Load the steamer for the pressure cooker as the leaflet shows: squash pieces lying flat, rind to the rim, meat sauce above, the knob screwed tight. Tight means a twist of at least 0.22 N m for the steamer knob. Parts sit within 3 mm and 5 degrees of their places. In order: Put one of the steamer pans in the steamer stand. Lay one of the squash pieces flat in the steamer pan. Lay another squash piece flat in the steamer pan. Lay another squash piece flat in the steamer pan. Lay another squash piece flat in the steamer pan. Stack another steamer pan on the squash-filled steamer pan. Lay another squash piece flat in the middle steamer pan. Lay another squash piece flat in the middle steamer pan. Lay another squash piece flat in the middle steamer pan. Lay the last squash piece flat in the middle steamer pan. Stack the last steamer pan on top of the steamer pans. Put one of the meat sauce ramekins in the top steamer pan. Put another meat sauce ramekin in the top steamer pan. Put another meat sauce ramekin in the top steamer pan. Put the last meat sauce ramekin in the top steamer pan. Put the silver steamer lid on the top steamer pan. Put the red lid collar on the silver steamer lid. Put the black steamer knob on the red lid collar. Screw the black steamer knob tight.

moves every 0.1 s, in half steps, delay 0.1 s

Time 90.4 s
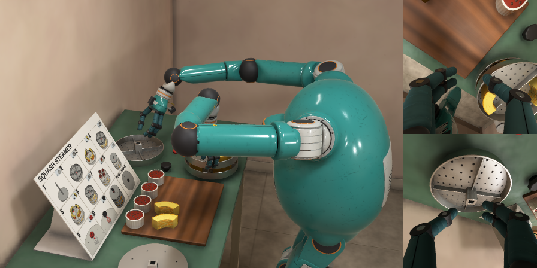C530 R451756698453583469555500417045t500468646i512531647m488531647e552703723 L506748630500600500466500594047t500533645i512469646m488469646e493686556

L422526407500542500500
L422524407500542502500
L427524412500536502500
L436520423500530500500
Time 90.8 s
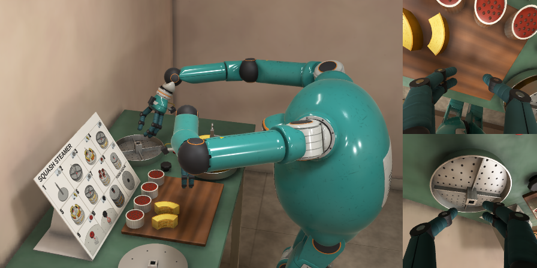C530 R451756698453583469555500417045t500468646i512531647m488531647e552703723 L489754610500600500496500600047t500533645i512468646m488468646e499686536

L448516438500520500500
L460514453500512502500
L474510469
L484504482
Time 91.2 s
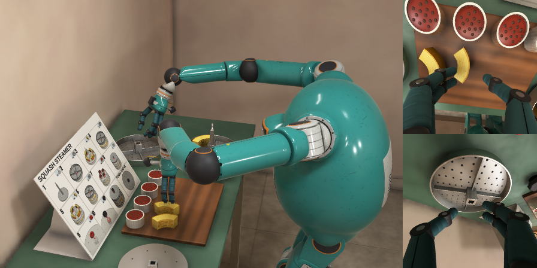C530 R451756698453583469555500417045t500468646i512531647m488531647e552703723 L478758596500600500512500599047t500533645i512468646m488468646e504687526

L493502491
L498502496
hold
hold
